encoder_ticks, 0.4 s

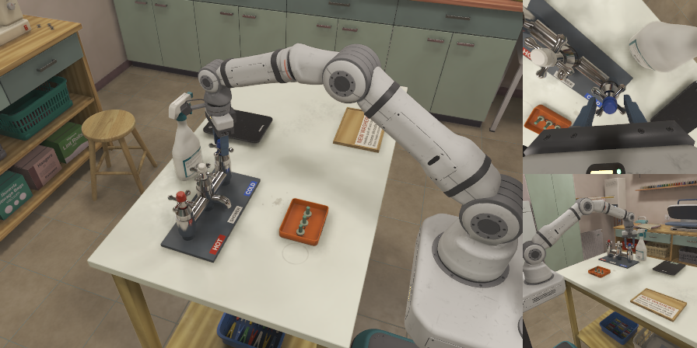R joints 11 53 59 0 67 124, 749 -132 155, 1 0 -100, 70 -71 1, 50. Torso joints 580. Base. Camera 279 728 900, 28 -70 -66, -93 -36 -1
2172,2648,2723,2049,2813,3463,50,580,0,0,2048

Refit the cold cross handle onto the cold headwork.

2172,2643,2714,2049,2828,3463,50,580,0,0,2048
